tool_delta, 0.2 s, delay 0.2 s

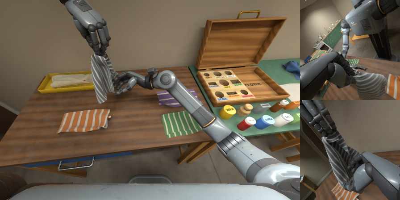R -145 362 349, -84 34 -43, -46 -1 89, 35, tips 17 21 124, 26 73 124, 6 72 124, -15 72 121. L -184 209 389, 0 100 0, -85 0 52, 0, tips 16 -34 124, 24 -50 125, 6 -50 126, -13 -48 121. Base. Head 0 52. Camera 1415, 0 79 62, 100 0 0

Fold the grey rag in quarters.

R505493509500500500499t500500499i500500500m500499500r500500500 L500500500500500500500t505468486i499519491m500511494r500500500 B500500500 E501500
